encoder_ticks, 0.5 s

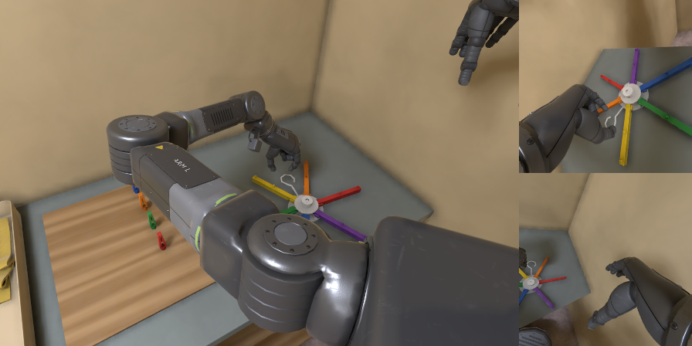R joints 126 9 -82 84 -92 98 -106, 435 45 505, -1 0 -100, 100 0 -1, 96, tips 15 -12 123, 21 106 124, 4 106 125, -13 107 122, -28 104 102. L joints 77 66 -91 85 117 -52 -64, 487 338 119, 8 3 -100, -37 93 0, 20, tips 15 -21 125, 15 -70 125, 6 -43 74, -10 -41 66, -21 -39 60. Torso joints 386. Base. Camera -176 200 741, 69 21 -69, 33 -94 4
3481,2153,1112,3002,1006,3158,847,96,15,-12,123,21,106,124,4,106,125,-13,107,122,-28,104,102,2929,2793,1017,3013,3374,1455,1319,20,15,-21,125,15,-70,125,6,-43,74,-10,-41,66,-21,-39,60,386,0,0,2048

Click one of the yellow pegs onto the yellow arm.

3482,2153,1112,3000,1006,3158,845,96,15,-12,123,21,106,124,4,106,125,-13,107,122,-28,104,102,2902,2931,1025,2876,3470,1457,1185,18,15,-23,125,15,-70,125,6,-44,74,-10,-41,67,-21,-40,60,385,0,0,2048
